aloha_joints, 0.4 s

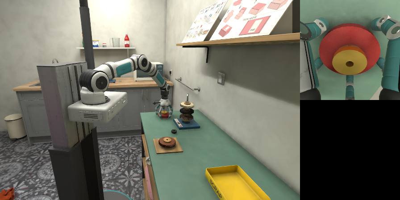R joints -63 71 59 0 50 -3, 373 611 843, 0 0 -100, 42 91 0, 119, tips 0 -68 147, 64 -21 147, 40 54 147, -40 54 147, -64 -21 147. Torso joints 784. Base. Camera 493 -767 1413, -17 94 -30, 98 18 0
[-1.094, 1.245, 1.022, 0.007, 0.867, -0.045, 0.75, 0.000, -0.068, 0.147, 0.064, -0.021, 0.147, 0.040, 0.054, 0.147, -0.040, 0.054, 0.147, -0.064, -0.021, 0.147, 0.784, 0.000, 0.000, 0.000]

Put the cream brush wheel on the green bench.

[-1.092, 1.184, 1.062, 0.007, 0.891, -0.007, 0.77, 0.000, -0.069, 0.147, 0.065, -0.021, 0.147, 0.041, 0.055, 0.147, -0.041, 0.055, 0.147, -0.066, -0.021, 0.147, 0.784, 0.000, 0.000, 0.000]
